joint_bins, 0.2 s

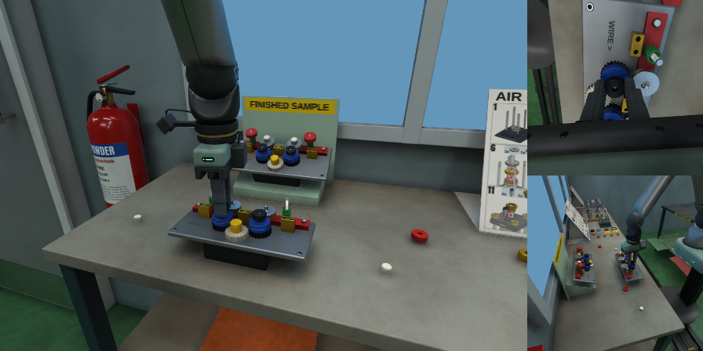R joints -4 28 6 112 -4 39 -88, 504 75 94, 0 0 -100, 98 19 0, 22. Torso joints 505. Base. Camera 92 -137 345, 87 29 -39, 31 -95 -1

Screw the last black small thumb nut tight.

112 128 109 128 142 128 199 32 128 128 128 128
